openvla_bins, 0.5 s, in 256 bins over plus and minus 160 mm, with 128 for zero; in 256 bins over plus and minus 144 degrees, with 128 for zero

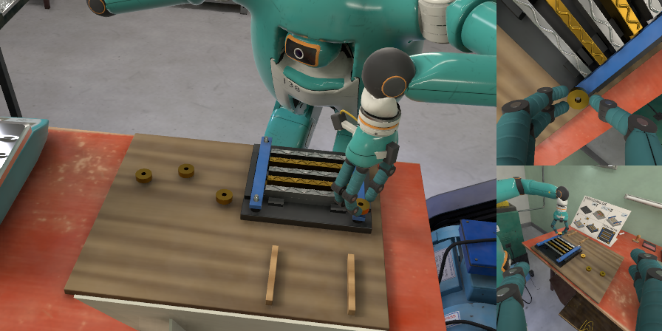R -140 -394 1124, 41 80 -45, -83 12 -55, 126, tips 0 -75 146, 12 74 147, -12 74 147. L 185 55 978, -4 77 63, 79 -36 49, 26, tips 0 22 145, 12 -22 146, -12 -21 146. Base. Camera 725, 3 -78 -63

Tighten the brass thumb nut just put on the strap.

128 128 128 128 128 128 255 128 128 128 128 128 128 128 128 128 127 127 128 130 87 94 71 128 131 128 128 127 128 128 125 128 128 128 128
